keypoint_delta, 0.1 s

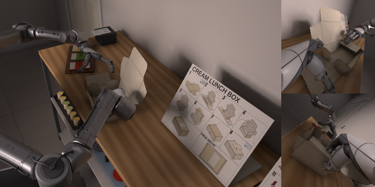R -96 846 1024, 7 87 48, -33 -43 84, 46, tips 14 22 134, 25 85 136, 7 83 135, -11 79 132. L -231 830 1258, -4 71 -70, -99 5 11, 104, tips 6 39 115, 25 -142 112, 7 -142 112, -11 -144 108. Base. Camera 920, 0 60 80, 100 0 0

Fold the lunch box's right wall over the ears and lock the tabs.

R500501501495495511504508487t500504500i500497500m500497500r500500500 L499522502520483468522484502t500501500i501499500m499501501r500500500
